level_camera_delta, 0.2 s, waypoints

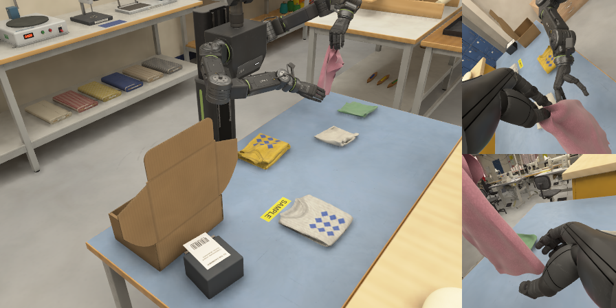R 344 758 1640, 49 58 65, 80 0 -60, 55, tips 13 6 104, 18 73 105, 3 73 105, -10 73 102, -24 76 92. L 413 570 1679, 0 100 0, 62 0 79, 0, tips 13 -33 104, 22 -40 105, 2 -39 106, -10 -38 102, -23 -40 92. Base. Camera 882, -2 55 84, 100 4 0

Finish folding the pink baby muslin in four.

R504505506500500500500t500501500i500499500m500500500r500500500l500500500 Lt502480491i494510496m502507496r500500500l500500500 B500500500
